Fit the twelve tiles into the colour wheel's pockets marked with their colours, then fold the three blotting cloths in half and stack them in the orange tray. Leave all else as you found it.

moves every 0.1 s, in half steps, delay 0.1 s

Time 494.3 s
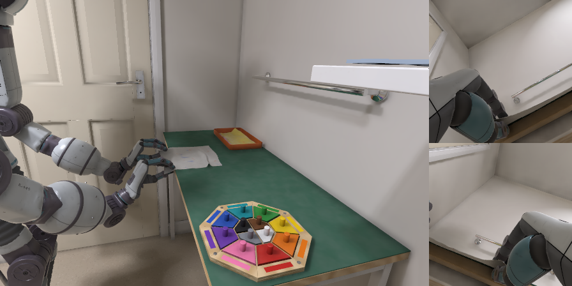C518 R459594463584504553503400502000t521544654i530564655m506565655e385550349 L445594509598504518496600499000t521454654i530432655m506436655e300557484

Rt501508498i500494498m500496498 Lt500495499i500506499m500502499
Rt502518494i499487495m501492496 Lt501486496i500509497m500506497
Rt503527490i499481492m501489494 Lt502476491i499514494m501509495
Rt503529489i498480492m501488494 Lt503469487i499519491m501511494
hold
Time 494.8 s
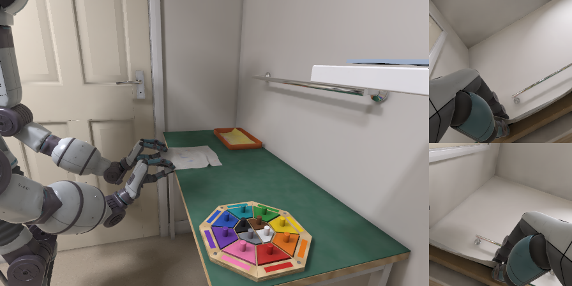C518 R458594463584504553503400502000t521547654i532562655m506565656e385550349 L445595509598504518496600499000t522453654i530435655m506439655e300557484

Ri493486494 Lt502471488
Li497520492
hold
hold
hold
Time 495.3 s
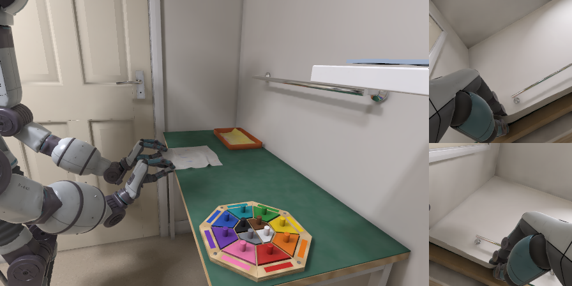C518 R458594463585504553503400502000t520548653i535557653m505565656e385550349 L445595509598504518496600499000t521451654i528434656m506443652e300557484

hold
R502496498498498502500 L500494502
R502486500 L500484502
R502470498496498504500e498492470 L502468502498502504500
R502456500496496504500m502488494e497488456 L502454502498502506500
R504442500494494506500t505527489e504482446 L504440504499502508500
